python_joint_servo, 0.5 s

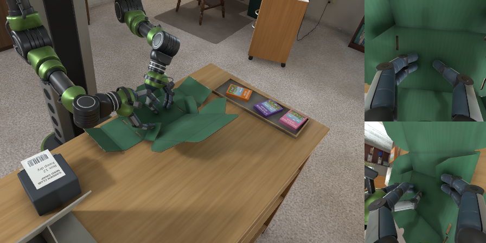R joints 5 8 78 86 -92 56, 564 -54 74, 36 70 -61, 35 -71 -61, 65, tips 0 -42 145, 12 40 147, -12 41 147. L joints -18 4 96 32 -78 99, 520 35 22, 25 5 -97, -5 -100 -7, 30, tips 0 24 145, 12 -23 146, -12 -23 146. Torso joints 692. Base. Camera 1101 -571 746, -45 57 -68, 73 68 9
right.servo_j([0.096, 0.144, 1.358, 1.493, -1.610, 0.970])
right.gripper.move(0.065)
right.move_thumb(0.000, -0.042, 0.145)
right.move_index(0.012, 0.040, 0.147)
right.move_middle(-0.012, 0.041, 0.147)
left.servo_j([-0.319, 0.069, 1.669, 0.561, -1.365, 1.724])
left.gripper.move(0.030)
left.move_thumb(0.000, 0.024, 0.145)
left.move_index(0.012, -0.023, 0.146)
left.move_middle(-0.012, -0.023, 0.146)
torso.move(0.692)
base.move(0.000, 0.000, 0.000)

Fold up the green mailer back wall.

right.servo_j([0.128, 0.128, 1.404, 1.494, -1.646, 1.001])
right.move_thumb(0.000, -0.043, 0.145)
right.move_index(0.012, 0.041, 0.147)
left.servo_j([-0.324, 0.073, 1.646, 0.549, -1.353, 1.723])
left.gripper.move(0.041)
left.move_thumb(0.000, 0.035, 0.148)
left.move_index(0.012, -0.023, 0.147)
left.move_middle(-0.012, -0.023, 0.147)
